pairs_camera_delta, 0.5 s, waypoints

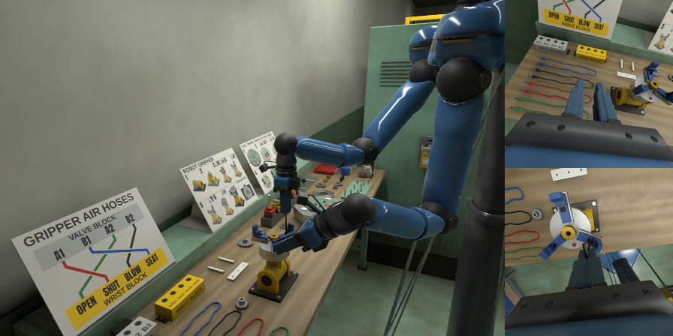R 112 138 1143, 2 96 29, 44 -27 86, 4. L 74 198 868, -72 46 51, 43 -27 86, 20. Base. Camera 1542, -3 -96 -29

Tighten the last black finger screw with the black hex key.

R: position x=+0 y=+8 z=+2 rotation rx=-0.1 ry=-5.9 rz=-1.9 grip=-4 | L: position x=+0 y=+0 z=+0 | base forward=+0 left=+0 turn_left=+0.0
